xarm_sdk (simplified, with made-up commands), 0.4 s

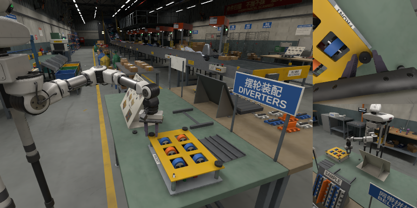R 728 -52 84, 0 0 -100, -91 43 0, 38. Base. Camera 534 -775 534, 27 89 -36, 96 -29 -1
arm.set_servo_cartesian([728.2, -52.3, 84.1, -180.0, 0.0, -115.2])
arm.set_gripper_position(293)
base.move(0.0, 0.0, 0.0)

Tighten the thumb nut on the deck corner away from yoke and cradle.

arm.set_servo_cartesian([728.2, -51.7, 84.2, -180.1, -0.2, -64.9])
base.move(0.1, 0.1, 0.0)
